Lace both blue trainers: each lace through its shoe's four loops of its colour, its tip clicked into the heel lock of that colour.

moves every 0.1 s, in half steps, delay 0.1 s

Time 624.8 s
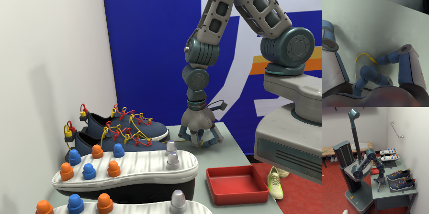C520 R526609440506599511456512411081t500377638i521500636m500476598r492500630e549477435

Ri511500506
Ri511500506
Ri512500506
R504500501
R504494501i512500505
R504484501502492500500i512500505
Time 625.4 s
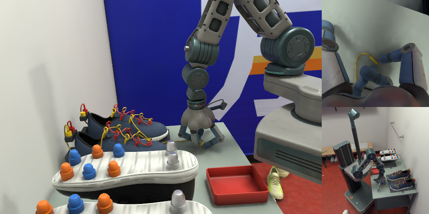C520 R526608440506599510456512411081t500377638i528500639m500476598r492500629e549477435

R502474502502484500500i512500504
R501466504500470500500i511500504
R503466508500458500500i505500503
R505474509500460500500i501500503
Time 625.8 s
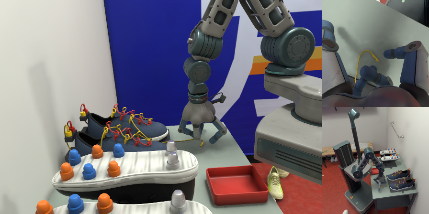C520 R527602441504599512471512405081t500377638i542500644m500476598r492500629e554473435

R503484504500470500500i499500503
R502492502500484500500i500500503
Ri501500503
Ri503500503
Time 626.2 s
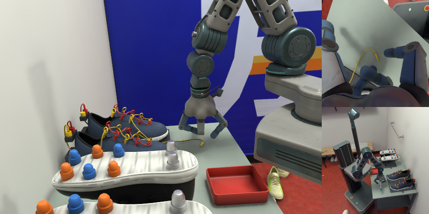C520 R527599441501599512489512401081t500377638i542500648m500476598r492500629e559470436

Ri503500503
Rt500515512i487500490m500510510r489500496
Rt500556529i477500476m500535524
Rt500598526i479500477m500538523
Rt500597509m500530516r495500497
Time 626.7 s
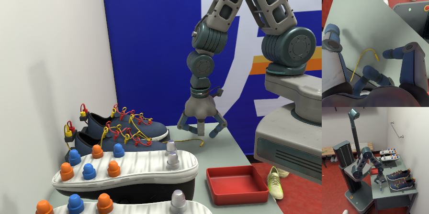C520 R527599442501599512489512401073t500395652i533500641m500487609r485500627e559470436

Rt500566494i495500493m500514504r497500499
Rt500532491i498500497m500506501
Rt500515494m500506501
Rt500507497r499500500
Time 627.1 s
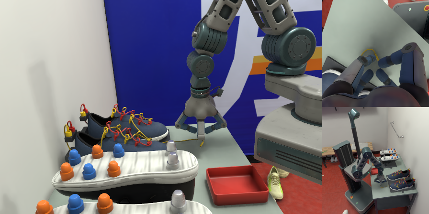C520 R527599442501599512489512401003t500493661i521500625m500515623r480500625e559470436

Rm500504501
Rt500492501m500495502
Rm500495502
Rt500492501m500495502
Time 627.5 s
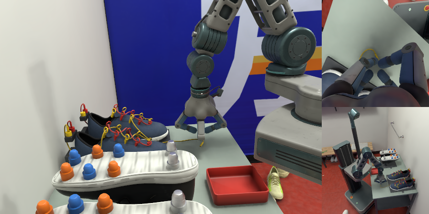C520 R527599442501599512489512401002t500498658i521500625m500519625r479500625e559470436

Rt500475508m500495502
Rt500473508m500495501
Rt500473507m500495501
Rt500472503m500494500
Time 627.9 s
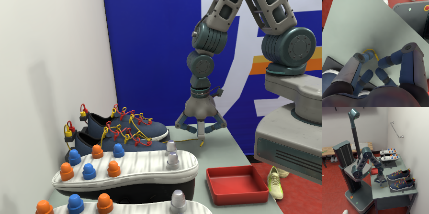C520 R527599442501599512489512401020t500474665i521500625m500512627r479500625e559470436

Rt500472501m500494499
Rt500472499m500493498
Rt500474496m500493496
Rt500479495m500493496
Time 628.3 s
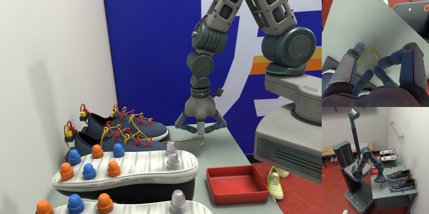C520 R527599442501599512489512401047t500439668i521500625m500506627r479500625e559470436

Rt500483495m500493495
Rt500481493m500493495
Rt500488495m500494500
Rt500486493m500494495
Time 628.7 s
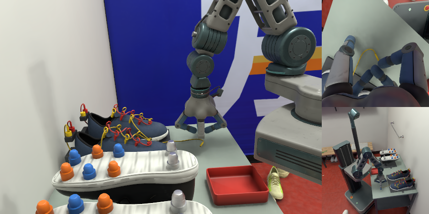C520 R527599442501599512489512401065t500414662i521500625m500497621r479500625e559470436

Rt500483491m500494493
Rt500481489m500494492
Rt500483488m500494493
Rt500487490m500494494
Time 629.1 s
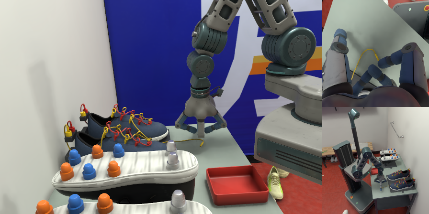C520 R527599442501599512489512401078t500393651i521500625m500490615r479500625e559470436

Rt500486488m500495494
Rm500495494
Rm500495494
Rm500495494
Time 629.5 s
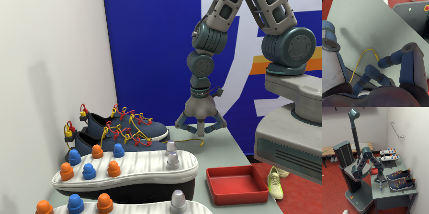C520 R527599442501599512489512401089t500376638i521500625m500484608r479500625e559470436

Rm500495494
Rm500496493
Rm500497495
R500500502500502500500
